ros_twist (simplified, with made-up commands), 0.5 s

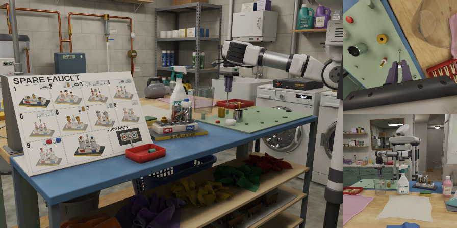R 835 -52 1002, 0 0 -100, 99 -15 0, 11. Base. Camera -339 1082 1208, 82 -54 -21, -55 -84 1

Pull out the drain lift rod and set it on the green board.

twist: {linear: {x: 0.000, y: 0.000, z: -0.024}, angular: {x: 0.00, y: 0.00, z: 0.00}}
gripper: {position: 0.000}
cmd_vel: {linear: {x: 0.000, y: 0.000}, angular: {z: 0.000}}
